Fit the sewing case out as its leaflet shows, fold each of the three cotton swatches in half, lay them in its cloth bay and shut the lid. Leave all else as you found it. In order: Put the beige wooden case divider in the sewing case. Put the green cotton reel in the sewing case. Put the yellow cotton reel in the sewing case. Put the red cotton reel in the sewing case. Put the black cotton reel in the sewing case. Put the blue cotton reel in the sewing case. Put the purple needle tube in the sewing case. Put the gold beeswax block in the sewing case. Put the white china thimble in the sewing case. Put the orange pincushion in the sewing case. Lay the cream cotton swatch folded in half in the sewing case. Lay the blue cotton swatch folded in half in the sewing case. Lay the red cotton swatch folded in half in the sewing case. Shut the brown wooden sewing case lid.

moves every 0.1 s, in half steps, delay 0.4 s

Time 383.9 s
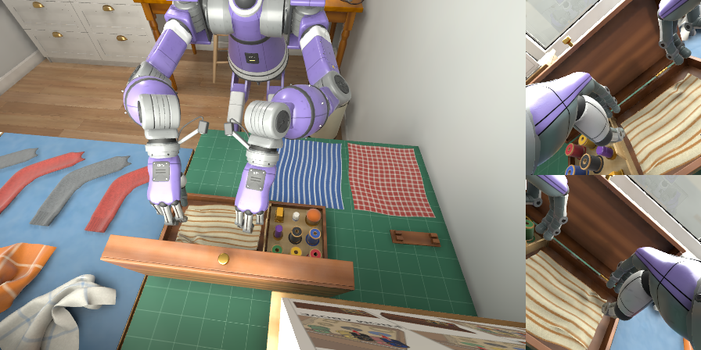C554 R452628322500600493501493400026t515526625i523567625m506567625r490541566e417606412 L491628318499600493523507597026t515474624i524432625m506433625r490460566e544605398

L497498499
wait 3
R514498515t500495500i500505500m500505500 L514500515500502500500t500506500i500494500m500494500
R528496532t500489500i500511500m500511500 L530496531t500511500i500489500m500489500
R544494550 L547494546
R555494560500502500500 L557494556500502500500
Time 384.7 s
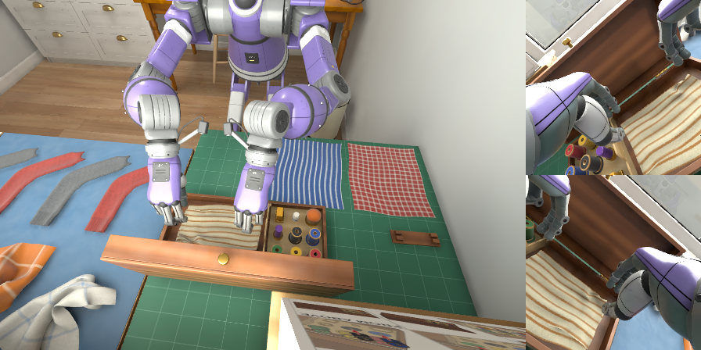C554 R452628322500600493501493400026t515526625i523567625m506567625r490541566e417606412 L490627317499600493523507597026t515474624i524432625m506433625r490460566e543605398

R561496565 L565498560
R566498565 L566498562e582514535
R565500560502502499500 L565500560
R567502559e521508496 L567502556503502501500
R569504558e517496494 L569504555
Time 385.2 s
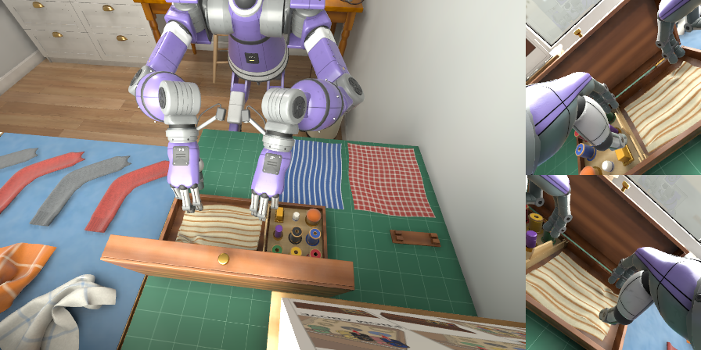C554 R463627335500600492500492400047t515516625i523578625m506578625r490541566e417611414 L502626329499600492524508597048t515484624i524422625m506422625r490460566e560611404

R567506556501502502500e518486491 L570508553503500501500
R569512555503502501500e518480488 L571512554
R571516554e522476486 L571516551
R571520551e530480488 L572520549504500500500
R569522548503502501500e541492490 L570524545
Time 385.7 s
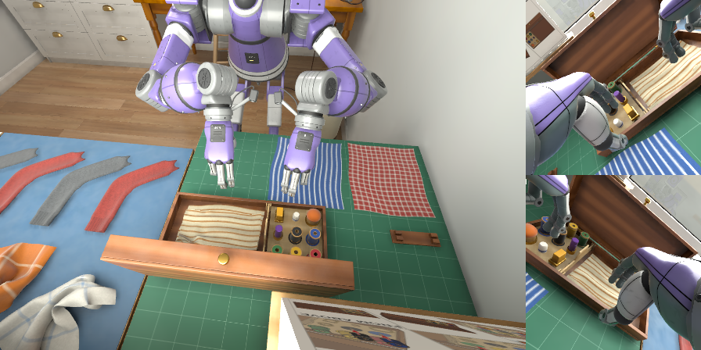C554 R481627350500600492498492400048t515515625i523578625m506578625r490541566e421612413 L520627344498600493525508597048t515485624i524421625m506422625r490460566e579613415

R566524543e541490490 L566524543
R559522536e538490492 L557522537502500499500
R545518528502500499500e531496497 L545518526
R533516522 L534516519503500501500
R516508511502500499500 L518508510503500501500
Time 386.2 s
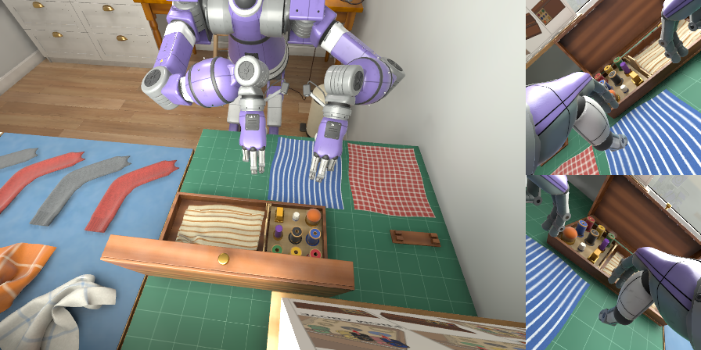C554 R499633364500600494497494400048t515515625i523578625m506578625r490541566e430608410 L538633357498600494525506597048t515485624i524421625m506422625r490460566e597611432

hold
hold
hold
R510506508 L508506509
R518514517503502501500 L518514517502500499500
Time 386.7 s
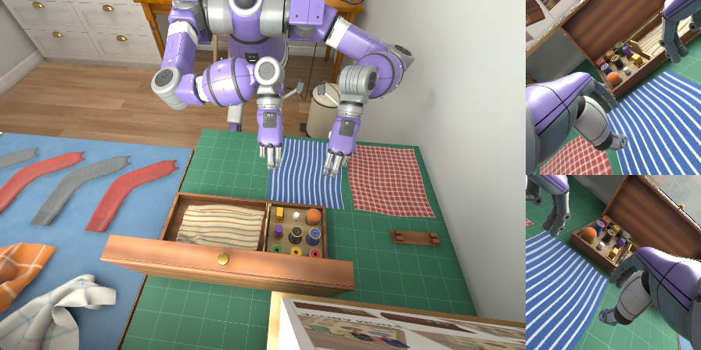C554 R506636368500600495497495400048t515515625i523578625m506578625r490541566e435608410 L546636362498600496525505597048t515485624i524421625m506422625r490460566e603608440

R526526526 L525526524
R528538529503502501500 L529538526502500499500
R525548524 L525548524504500500500
R518552517503500501500 L516550518
R508544509 L508544509
R503534505502500499500 L505532504
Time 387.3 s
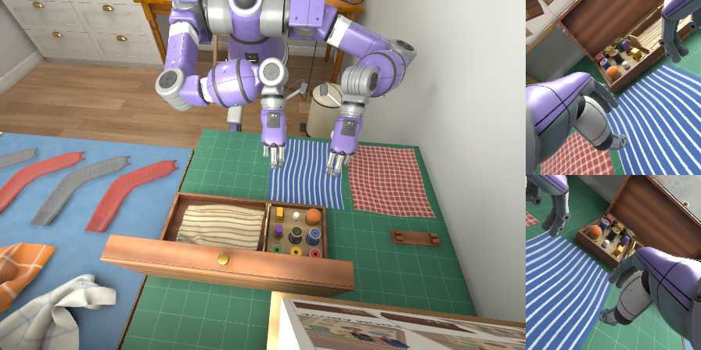C554 R510640372500600496496496400048t515515625i523578625m506578625r490541566e439611411 L550640365499600497525504597048t515485624i524421625m506422625r490460566e607603447

R501524502e497506502 L501524502
R500522500 L500522500
R500518500 L499520498
R500516500 L500516500
L500508500
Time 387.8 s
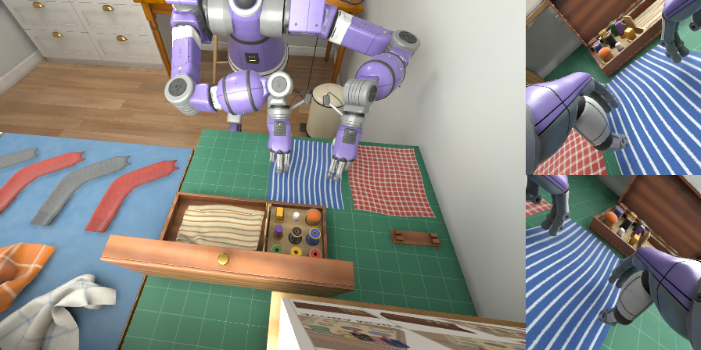C554 R514651376500600498495498400048t515515625i523578625m506578625r490541566e441616413 L553650369499600498525502597048t515485624i524421625m506422625r490460566e608603451

hold
hold
Rt500505500i500495500m500495500 Lt500495500i500505500m500505500
hold
Rm500495500 Li500505500m500505500
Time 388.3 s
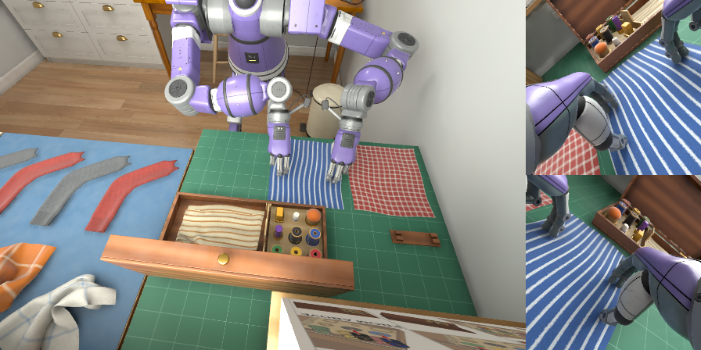C554 R514653376501600499495499400048t515516624i523578625m506578625r490541566e440617413 L553653369499600499525502597048t515485624i524421625m506422625r490460566e608604451

Rt500505500i500495500m500495500 L500506500500500500500i500505500m500505500
Rm500495500 Li500505500m500505500
Rt501501500i500496500m500495500 Lt500499500i500505500m500505500
Ri500496500m500495500 Lt501500500i500505500m500505500
Ri500496500m500495500 Li500505500m500505500
Ri500496500m500495500 Li500505500m500505500
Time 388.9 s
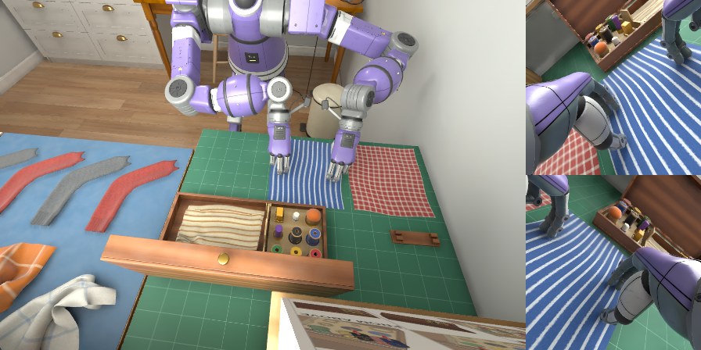C554 R514653376501600499496499400040t514517624i523572625m506571625r490541566e440617413 L553653369499600499525501597040t515483624i524428625m506428625r490460566e608604451

Ri500495500m500495500 Li500506500m500506500
Rm500495500 Li500506500m500506500
Ri500495500m500495500 Lt500499500i500507499m500506499
Rt500501500i500495500m500495500 L501508502i500508499m500502499
Ri500495500m500494500 Li500507499
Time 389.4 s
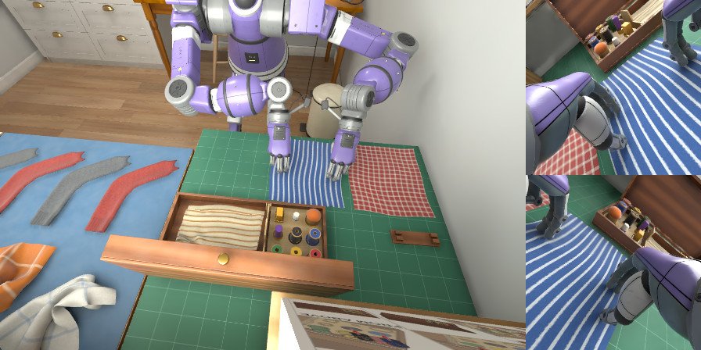C554 R514653376501600499495499400034t515516624i523566625m506564625r490541566e440617413 L553653369499600498525502597036t515485624i524434626m506434626r490460566e608604451

Ri500495500m500499499 Li500505500
Ri500495500 Li500505500
Ri500495500 Li500505500
Ri500495500 Li499506500
Ri500494499 Lt500494500i499502499m500501500
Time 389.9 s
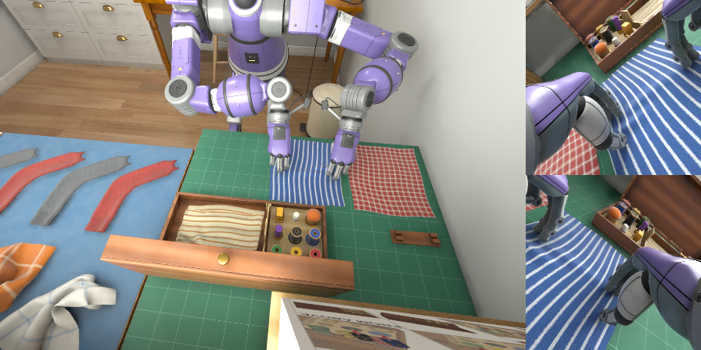C554 R514653375500600498495498400029t515515624i524558625m506560626r490541566e440617413 L553653369499600498525502597027t515483624i524444625m506437625r490460566e608604451

Ri500493499 Lt500489499i499504498m500504499r500500499
Rt500507500i499497499 Lt501484498i498506497m500506498r500500497
Rt501511499i499498499m500497499r500500499 Lt501485498i499503498m500506498
Rt501515498i499497498m500495498r500500497 Lt501486498m500504499r500500497
Rt501515498i499496499 Lt501489498i501499500m500503500r500500497
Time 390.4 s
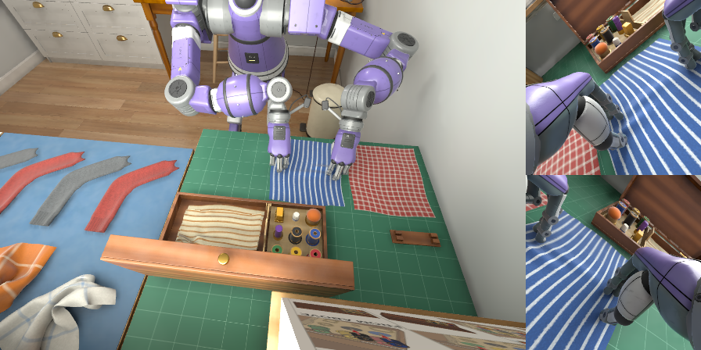C554 R514653375501600498495498400025t515516624i524552626m506560625r490541566e440617413 L553653369499600498525502597024t515483624i523449626m506438625r490460566e608604451

Ri499497499m500496499r500500497 Lt501490498m500503500
Rt501512498i499497499r500500497 Lt501491499i501499501m500503500r500500497
Rt501511498i500497499m500497500 Lt501490498i501500500m500504499r500499497
Rr500500497 Lm500504500
Rt501508499m500498500 Lt500491498r500499498
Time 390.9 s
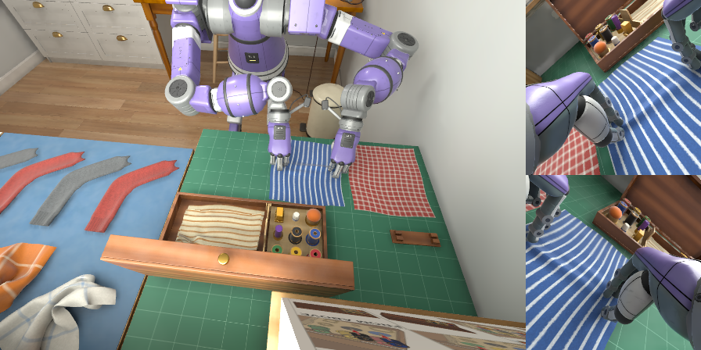C554 R514653376500600499496499400012t514523624i523546624m506555623r490541563e440617413 L553653369499600499525501597005t515472623i521458622m506445623r490460561e608604451

Rt501509499i499498499m500497500r500501497 Lr500499498
Rm500497500 Lt500491499m500501500
Rt501509498m500497500r500501498 Lm500502500r500499499
Rm500498500r500501498 Lt500491498r500499499
Rt501508498 Lt500491498m499502500
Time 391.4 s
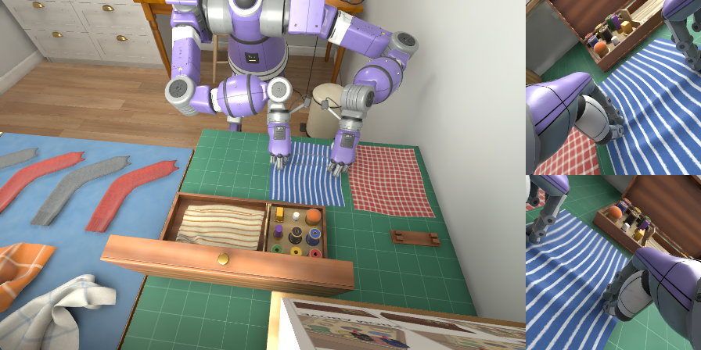C554 R514653376500600499496499400003t515529623i523543623m506551623r490541559e440617413 L553653369499600499525501597000t516469623i523457623m506450623r490459558e608604451

Rr500501499
Rm500499500
Lt501493498m500501499
hold
hold
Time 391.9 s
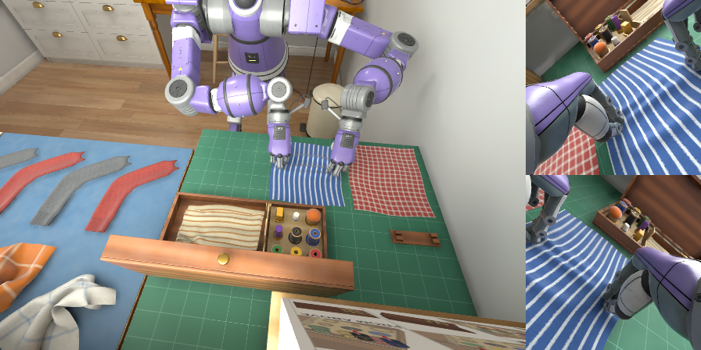C554 R514653376500600498496498400000t515533623i522543623m506548623r490543556e440617413 L552653369499600499525501597000t515465623i523457623m506452623r490457556e608604451

hold
R498496497 L502496499m500501500
R498488497498500501500 L502486499
R500482500t501506499 L500480500
R501482502m500499500 L500482504
R501488502 L502490503
Rt500502501i501502501m500499502r500497511
Rt500503501i501506502m500503502
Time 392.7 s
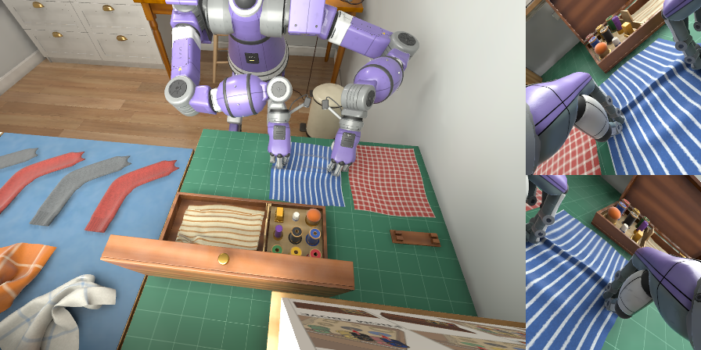C554 R513652375500600498495498400000t515535623i522544623m506547623r490543556e440616412 L553652369499600499525501597000t515463623i524456624m506452623r490457556e608603451

hold
Rt500502500i501510501m500509500 Li498502499
R499500503t500495500i501514501m500513500 L499498503t500499500i500497501m500496501r500501502
R500498504t500489500i501516501m500517500 L500498507t500508501i501485503m501485502r500501505
Rt500485500i500516500m500516500 L502498511t500514502i501478502m500482501r500502509
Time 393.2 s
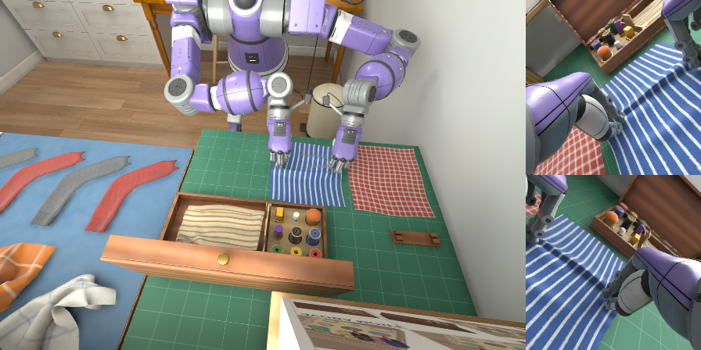C554 R514650376500600498496498400000t515537624i523547625m506548625r490540565e441616412 L553650369499600499525501597000t515463623i524455624m506452624r490457556e608602451

R499500503i500511499 L504500509t500514502i501478501m500481501r500502508
L502502506t500509500i499486499m500489500r500501505
R500504500i500503500 L499502503r500500502
R500504500 L501504502t500501500r500500501
R500506500 L501504502i500499500
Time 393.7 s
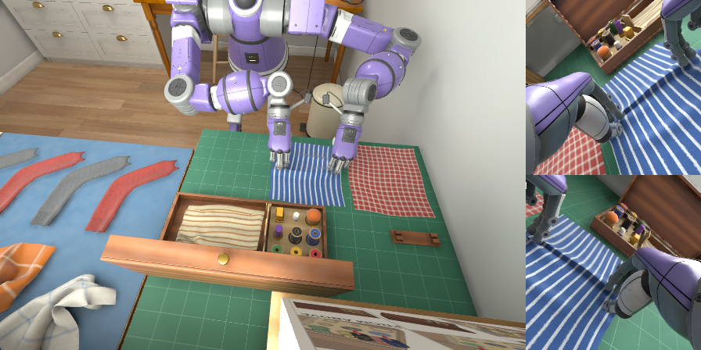C554 R514650376500600498496498400027t515526624i524567626m506568625r490540566e441616412 L553649371499600499525502597019t515472624i524439626m506437625r490459562e609600452

R500508500 L500508500
R500510500 L500510500
R500512500 L500512500
R500512500 L500512500
R500508500 L500510500
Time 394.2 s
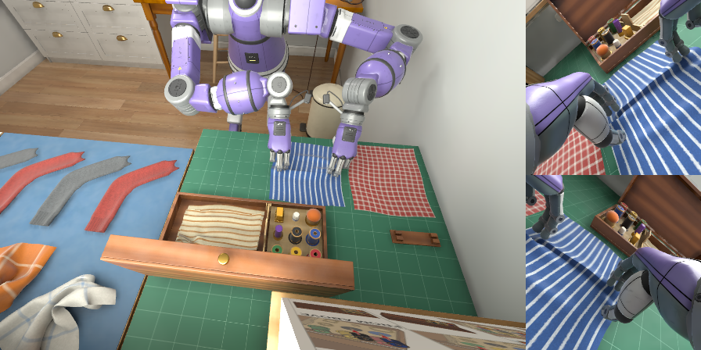C554 R514651377500600498496498400034t515522624i524571626m506571625r490540566e440616413 L553650372499600499525502597034t515478625i524429625m506429625r490460566e609600453

R500506500 L500508500
hold
hold
R499504498
R499504498503500501500
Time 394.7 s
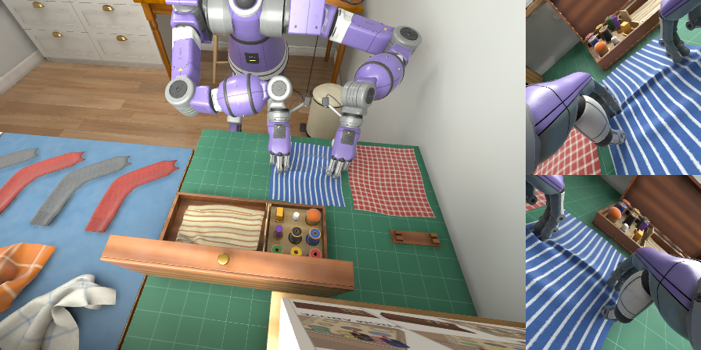C554 R514653377500600498496498400034t515522624i524571626m506571625r490540566e440618413 L553653372499600499525501597034t515478625i524429625m506429625r490460566e609600453

L500504500
R500504500t500501501 Lt500500499
hold
hold
R500506496t500504500i500496500m500498500 L498502494t500498500i500502500m500502500
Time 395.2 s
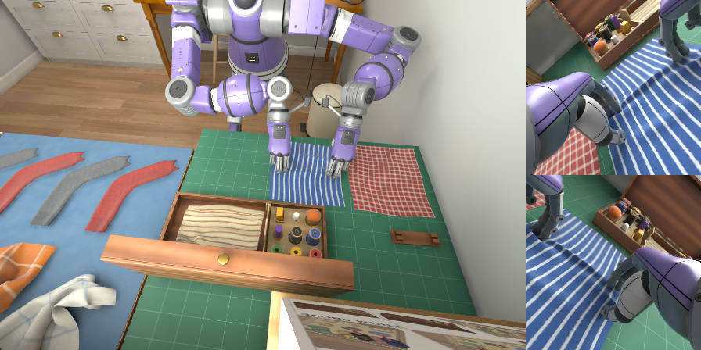C554 R514653377500600499496499400034t515522624i524571626m506571625r490540566e440618413 L553653372499600499525501597034t515478625i524429625m506429625r490460566e609601453

R500506488t500507500i500494500m500496501 L497502488t500497500i500505500m500505500
R499506487t500508499i500494500m500496500 L497502488
R500506488t501504499i500494500m500495500 L498502489t500496500i500505500m500505500
R498506489i500494500m500494500 L499502491i500505500m500505500
R498506489i500494500 L499502491t500496500i500505500m500505500
R498506489i500494500m500495500 L499502491500500500500t500495500i500505500m500505500
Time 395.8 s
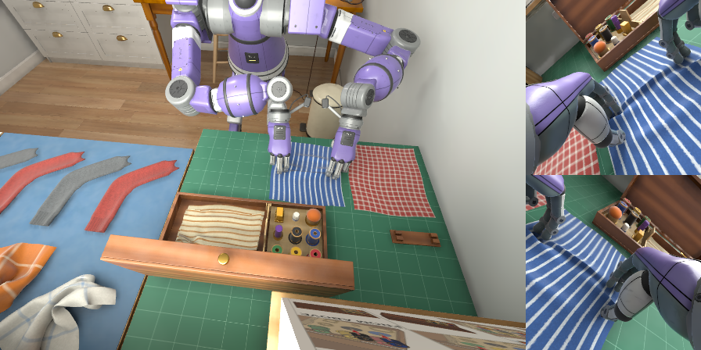C554 R514653375500600499496499400032t514520626i524566626m506568626r490540566e441617413 L553653370499600499525501597029t515477624i524433625m506433625r490460566e608602452

R499506491t500505500i500494500m500494500 L497502492t500495500i500505500m500505500
R499506491i500494500m500494500 L497502492t500494500i500505500m500505500
R499506491t501505499i500493499m500494499 L498504494t500494500i500505500m500505500
R498506494i499493499m500494499 Lt500493500i500505500m500505500
Rt501507499i499494499m500495500 L501504497t501492499i500505500m500505500
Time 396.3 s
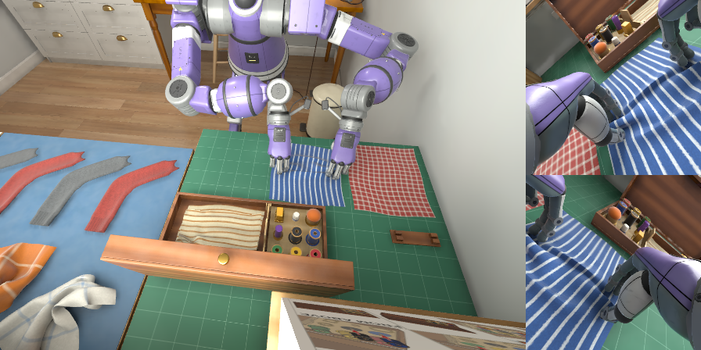C554 R514653374500600499496499400026t514518625i524558626m506560626r490540566e441617413 L552653369499600499525501597019t515474625i524440625m506440625r490460566e608605450

Ri500495499m500496500 Lt501491499i500506500m500505500
Rm500495500 Lt501490499i500506499m500505500
Rm500495500 Lt500492500i500506499m500505500
Rt501511499i499500500m500499499r500500499 Lt500491499m500504500
Rt501517497i498497499m500497498r500500498 Lt500489499
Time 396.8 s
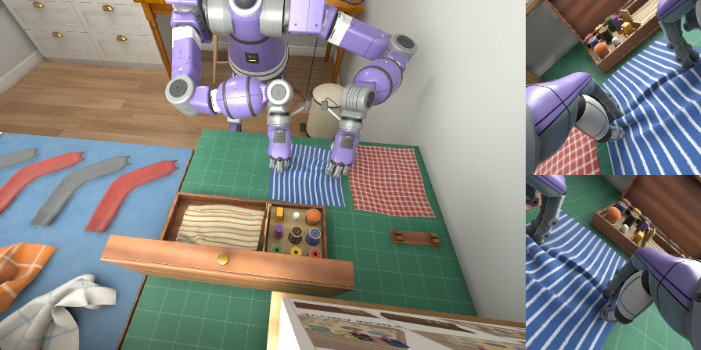C554 R513653373500600499496499400018t515517625i524548625m506552625r490540566e441617413 L552653368499600499525501597007t515470625i524447626m506448625r490460566e607605450

Rt502523496i498495498m499495497r500500497 Lt500488499
Rt501520496i498494498r500500497 Lt500489499
Rt501513497i499496498m499496498r500500497 Lt500487498
Rm500495498r500500497 Lt501487496i499501499m500503498
Rt501512497r500500497 Lt501482494i498504499m499506497r500500498
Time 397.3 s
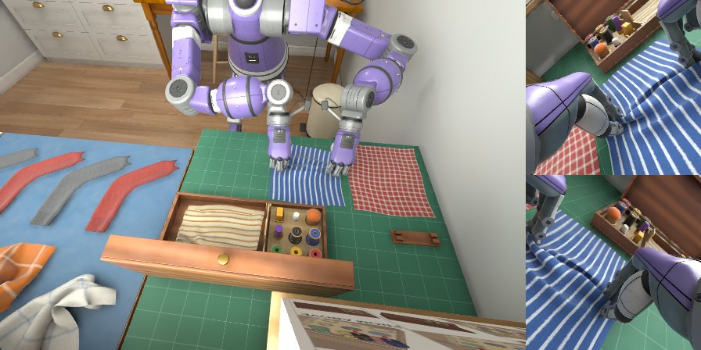C554 R513653373500600499496499400001t515530623i523544624m506546623r490540565e441617413 L552653368499600499525501597000t515466626i524452625m506452626r490460566e607605450

Rr500500497 Lt502475492i497508497m499509495r500500497
Rt501513497r500501497
Rr500501497 Lr500500497
Rt501514496 Lr500500497
Rr500501498
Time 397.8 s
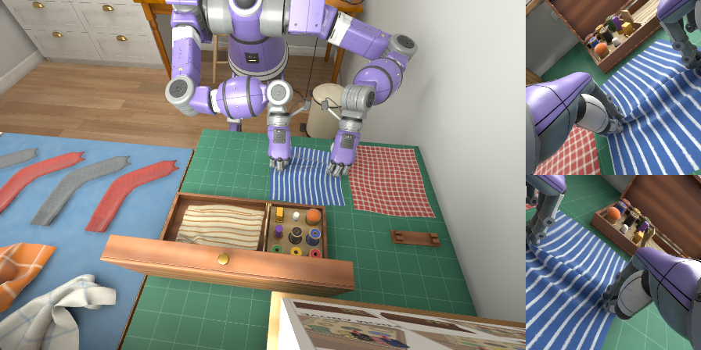C554 R513653373500600499496499400000t515531624i523543623m506544623r490540560e441617413 L552653368499600499525501597000t515464626i524452625m507452626r490460564e607605450

Lr500500497
Rt501514496m499495498r500502499 Lt501475492
R500502500t501516495i498496498m499495497 L500504500t501473491i496508497m497510495r500499497
R501502502 L499502503i496509496
R500500504t501517495m499495497 L499500503m497510494r500499498
R500500507 L500498504r500499498
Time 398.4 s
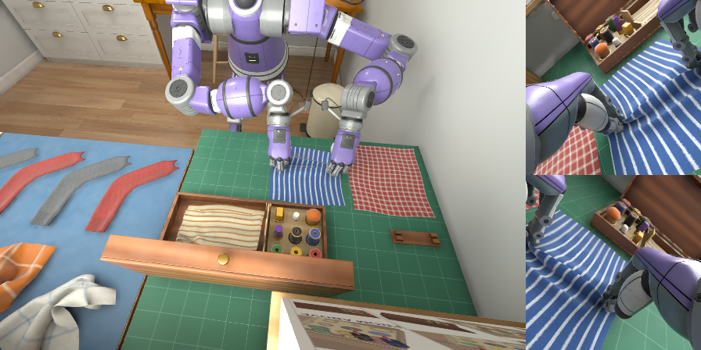C554 R513653373500600499496499400000t515532624i523543623m506544624r490542556e441617413 L552653368499600499525501597000t515464627i525453625m508452626r490460560e607605450

R500500507
R500500504 L499498503t501473491r500499499
R500498504e498494497 L501496502r500499500
R500496504 L501496502
R499490503 L501492502
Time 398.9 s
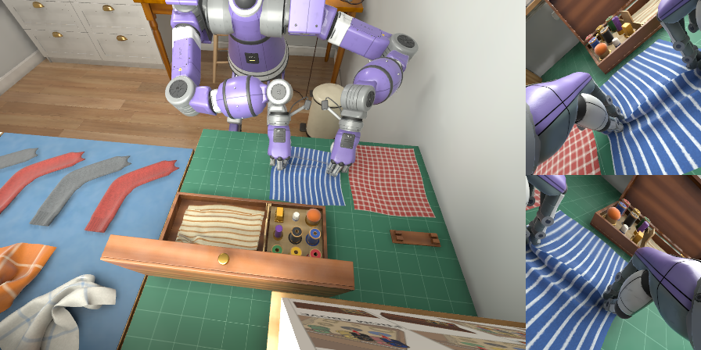C554 R513653374500600499496499400000t515532624i522544623m506544624r490543556e441617413 L552653368499600499525501597000t516463627i524452625m508451626r490458556e608604450

R501486502 L500488500
R503482501 L500484500
R500478500497500499500e497478492 L500480500497500499500
R500476500e493472490 L500478500
R500476500497500499500e496472491 L500478500497500502500
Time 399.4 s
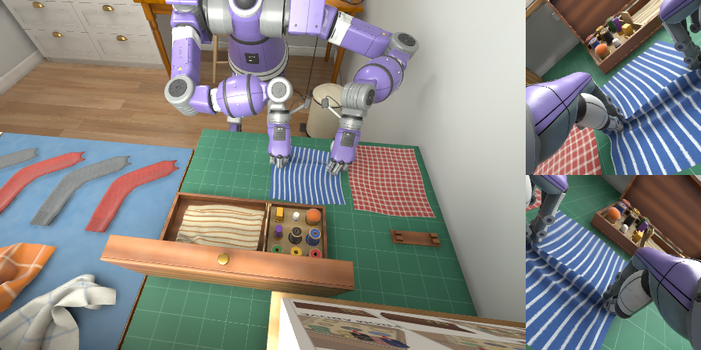C554 R513652375500600499495499400000t515532624i522544623m506544624r490543556e441616412 L552651369499600499525501597000t516462627i525451625m508451626r490457556e608603450

R500484500e498480494 L500484500
R500494500498500501500
hold
R500500500
hold
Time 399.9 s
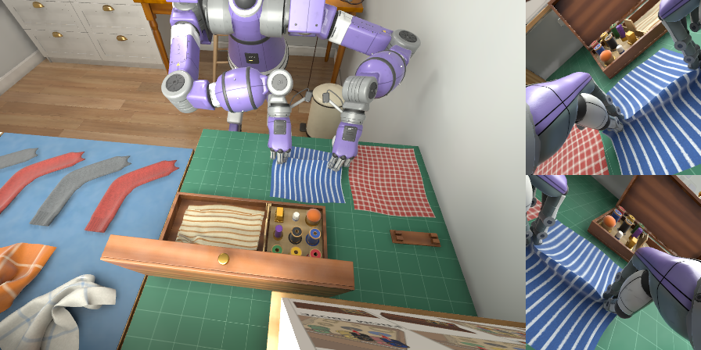C554 R514646375500600497496497400000t515532624i522544623m506544624r490543556e440610410 L552646369499600497525503597000t516462627i525451625m508451626r490457556e609601451

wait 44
R500486500 L500486500497500499500
R499470498497500499500 L500470500
R500452496493500500500 L499452498494500502500
R498442494493500500500e500456488 L498444497492500503500
R497436492493500500500e496440486 L497438495492500503500
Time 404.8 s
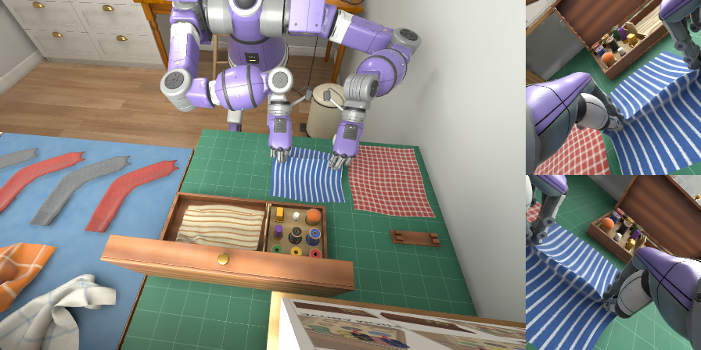C554 R514645375500600496496496400000t515532624i522544623m506544624r490543556e440609410 L552645369499600496525504597000t516462627i525451625m508451626r490457556e609600451

R495438492491500501500e495440489 L496438493492500503500
R492440488491498501500e490440492 L493440493492500503500
R490440485491498501500e487442494 L489440490492500503500
R484444482493498500500e482456498 L480448484494500502500e485516467
R476448477 L470456476496500500500
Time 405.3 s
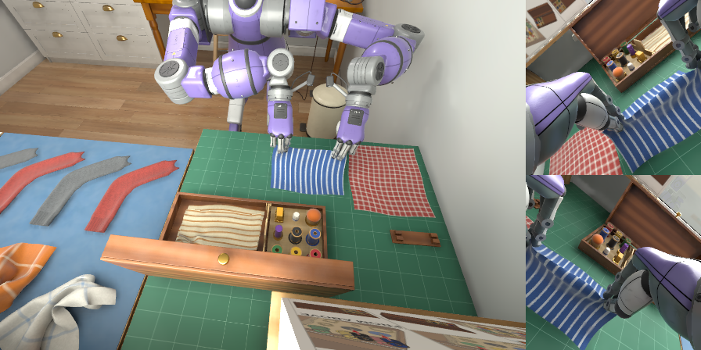C554 R513630373500599489496489401000t515532624i522544623m506544624r490543556e439598407 L552630368497599490525511596000t516462627i525451625m508451626r490457556e609597451

R462460475500498500500 L458466475
R451472472 L449474476502500499500
R446480475500498500500 L444482476
R442484476502498499500 L443486478502498499500
R440488477 L441490479
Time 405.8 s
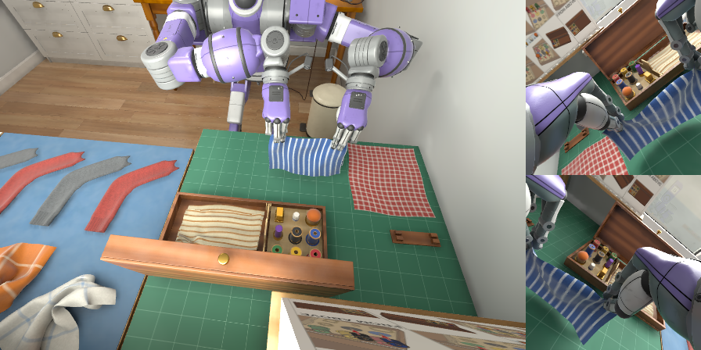C554 R507616367500599485497485401000t515532624i522544623m506544624r490543556e434588407 L545617363496599485525516596000t516462627i524451625m508451626r490457556e605602441

R440490477503498501500e450494511 L441490479502498499500
R443490478503498501500e451492513 L444492479
R440492477503500501500 L441492479502498499500
R440494477 L440494477
R440496477503500501500 L441494479503500501500
